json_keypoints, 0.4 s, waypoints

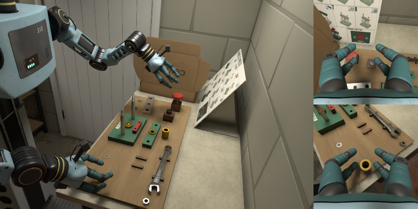R 393 -232 912, 54 54 -64, 71 -71 0, 38, tips 19 -27 131, 19 27 131, -19 27 131, -19 -27 131. L 582 191 1044, 76 -7 -64, -9 -100 0, 42, tips 19 29 131, 19 -29 131, -19 -29 131, -19 29 131. Base. Camera 563 -669 1443, -4 85 -52, 99 9 7
{"right": {"points": [327.9, -297.6, 988.4, 372.5, -211.5, 911.8, 413.9, -252.9, 911.8], "thumb": [18.6, -27.4, 131.3], "index": [18.6, 27.3, 131.5], "middle": [-18.6, 26.9, 131.3], "ring": [-18.6, -26.7, 131.1]}, "left": {"points": [490.2, 199.3, 1121.2, 579.1, 160.2, 1044.2, 584.5, 222.0, 1044.0], "thumb": [18.6, 29.1, 131.2], "index": [18.6, -29.2, 131.0], "middle": [-18.6, -29.2, 131.0], "ring": [-18.6, 28.7, 131.0]}, "base": [0.0, 0.0, 0.000]}

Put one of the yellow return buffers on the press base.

{"right": {"points": [327.6, -297.7, 985.5, 375.1, -214.6, 908.9, 411.0, -250.5, 908.9], "thumb": [18.6, -21.4, 131.3], "index": [18.6, 21.3, 131.5], "middle": [-18.6, 21.9, 131.3], "ring": [-18.6, -21.7, 131.1]}, "left": {"points": [489.6, 199.1, 1121.7, 578.4, 160.2, 1044.6, 583.8, 221.5, 1044.4], "thumb": [18.6, 28.7, 131.3], "index": [18.6, -28.6, 131.4], "middle": [-18.6, -28.6, 131.4], "ring": [-18.6, 29.6, 131.4]}, "base": [-0.2, 0.4, 0.000]}
